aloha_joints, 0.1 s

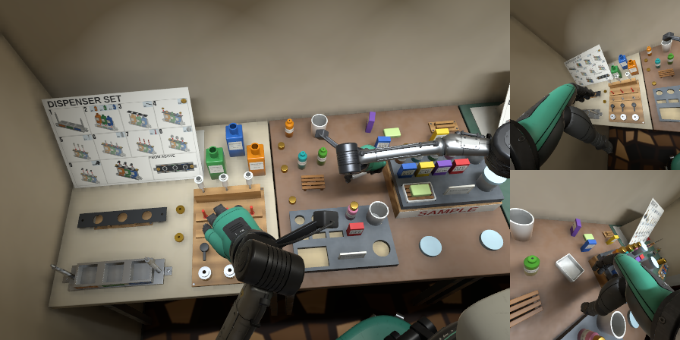R joints 100 30 -106 87 70 -104 138, 537 -196 115, 0 0 -100, 13 -99 0, 71, tips 15 4 125, 24 89 126, 7 90 125, -10 41 66, -21 39 60. L joints 100 59 -48 117 81 -109 50, 427 223 426, 0 1 -100, -100 0 0, 96, tips 15 12 123, 21 -106 124, 4 -106 125, -13 -107 122, -28 -104 102. Torso joints 270. Base. Camera 216 294 1056, 45 -22 -87, -53 -84 -6
[1.743, 1.025, -0.838, 2.043, 1.405, -1.901, 0.880, 1.00, 0.015, 0.012, 0.123, 0.021, -0.106, 0.124, 0.004, -0.106, 0.125, -0.013, -0.107, 0.122, -0.028, -0.104, 0.102, 1.743, 0.520, -1.858, 1.520, 1.223, -1.818, 2.417, 0.73, 0.015, 0.004, 0.125, 0.024, 0.089, 0.126, 0.007, 0.090, 0.125, -0.010, 0.041, 0.066, -0.021, 0.039, 0.060, 0.270, 0.000, 0.000, 0.000]

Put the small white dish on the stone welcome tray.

[1.742, 1.025, -0.838, 2.042, 1.405, -1.900, 0.879, 1.00, 0.015, 0.012, 0.123, 0.021, -0.106, 0.124, 0.004, -0.106, 0.125, -0.013, -0.107, 0.122, -0.028, -0.104, 0.102, 1.693, 0.442, -1.880, 1.240, 1.258, -1.784, 2.412, 0.73, 0.015, 0.004, 0.125, 0.024, 0.089, 0.126, 0.006, 0.089, 0.125, -0.010, 0.041, 0.065, -0.021, 0.039, 0.060, 0.270, 0.000, 0.000, 0.000]
